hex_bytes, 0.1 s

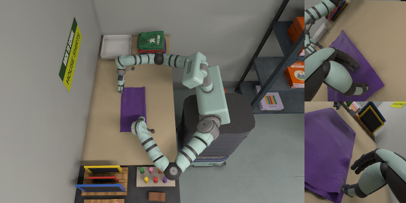R -232 1294 880, -3 99 -17, -17 -17 -97, 36, tips 13 15 104, 18 64 105, 4 64 105. L -79 1288 598, 0 100 0, 3 0 -100, 36, tips 13 -15 104, 18 -63 105, 3 -63 105. Base. Camera 2129, -1 86 52, 100 1 0

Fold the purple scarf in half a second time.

7F67FB8248008008008DA8008008008008008008008008007FD7F78368008008008E6800800800800800800800800800800800800
